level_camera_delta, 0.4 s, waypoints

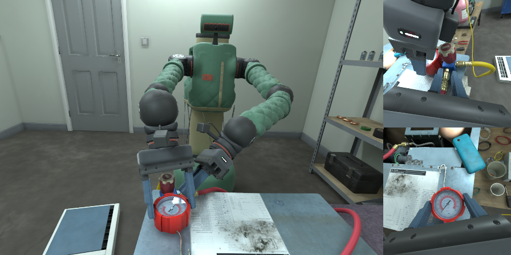R -27 299 339, 20 85 -49, -94 1 -35, 75. L -1 312 413, -67 56 -49, -26 44 86, 21. Camera 336, 2 34 94, 100 -4 0

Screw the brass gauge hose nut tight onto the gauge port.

R501500500500500501490 L502498496534500510500
